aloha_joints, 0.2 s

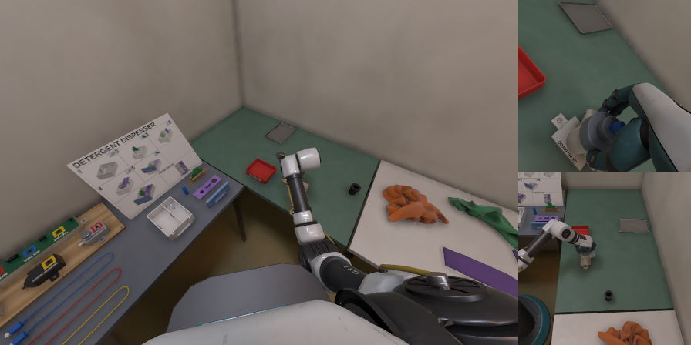R joints 21 2 88 -14 -75 26, 547 -287 97, -1 0 -100, 90 -44 -1, 48, tips 15 15 124, 24 78 125, 6 78 125, -10 40 59, -21 40 53. Torso joints 421. Base. Camera 70 -16 719, 63 -11 -77, -17 -98 0
[0.359, 0.031, 1.529, -0.248, -1.304, 0.452, 0.51, 0.015, 0.015, 0.124, 0.024, 0.078, 0.125, 0.006, 0.078, 0.125, -0.010, 0.040, 0.059, -0.021, 0.040, 0.053, 0.421, 0.000, 0.000, 0.000]

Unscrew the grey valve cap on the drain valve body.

[0.346, 0.178, 1.592, 0.210, -1.290, -0.048, 0.35, 0.015, 0.036, 0.120, 0.022, 0.067, 0.123, 0.006, 0.066, 0.123, -0.010, 0.041, 0.058, -0.021, 0.040, 0.053, 0.421, 0.000, 0.000, 0.000]
